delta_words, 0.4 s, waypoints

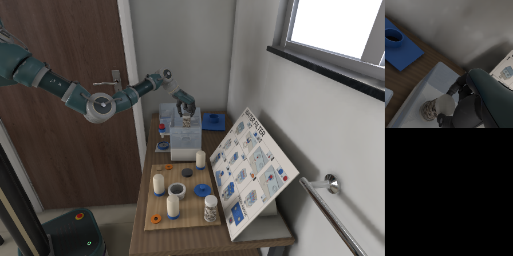R -28 462 967, -1 100 -1, 100 1 0, 21, tips 15 22 124, 15 70 125, 6 45 63, -10 43 56, -22 42 51. Base. Camera 628, 0 49 87, 100 0 0

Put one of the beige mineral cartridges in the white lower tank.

R down 8 away 1 close 15t501516497i502485496m500500501r500500500l501499501 B500500500
